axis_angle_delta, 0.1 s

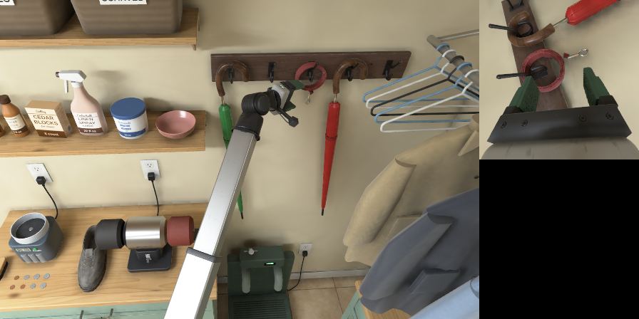R 999 -583 683, 58 -80 -19, 2 24 -97, 74. Camera 31 -322 1303, 72 -6 -69, -6 -100 2

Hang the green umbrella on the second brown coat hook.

position: -1.0 1.4 -0.5; rotation: -0.99 -0.11 0.00 9.7
